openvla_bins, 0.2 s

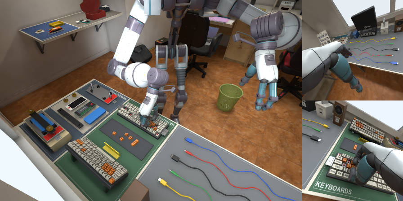R -1 118 867, 14 74 66, -69 55 -47, 7, tips 24 38 134, 26 77 135, 9 55 89. L 403 -27 642, 1 72 70, -8 -69 71, 119, tips 21 14 152, 30 -130 154, 6 -130 154. Base. Camera 722, -1 -72 -70

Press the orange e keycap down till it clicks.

128 133 133 128 128 128 15 128 129 127 128 128 128 128 128 129 128 128 128 128 128 128 255 128 128 128 128 128 128 128 128 128 128 128 128
